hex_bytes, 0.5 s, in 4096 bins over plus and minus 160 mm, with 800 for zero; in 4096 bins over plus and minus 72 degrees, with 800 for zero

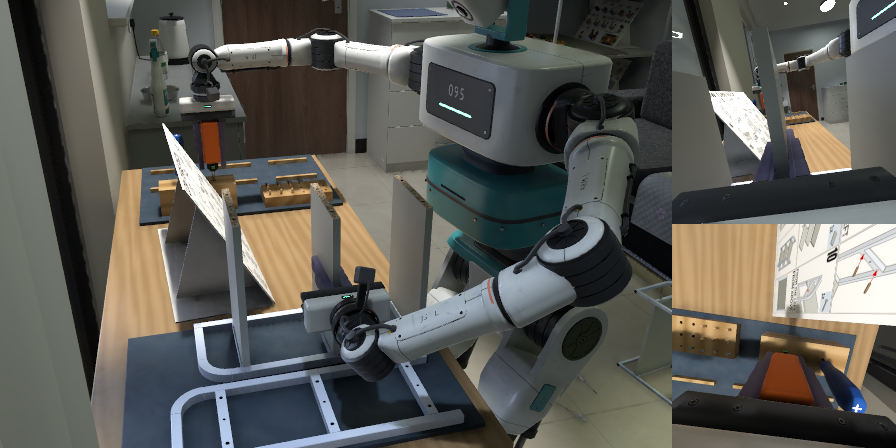R -311 545 1503, 1 100 0, -97 1 -25, 42. L -21 525 944, -26 1 97, 97 0 26, 12. Base. Camera 675, 0 43 90, 100 0 0

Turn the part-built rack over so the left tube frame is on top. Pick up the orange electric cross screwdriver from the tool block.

8017CD50780080F801C02C6A86485B7E47E8A23FF2800800800
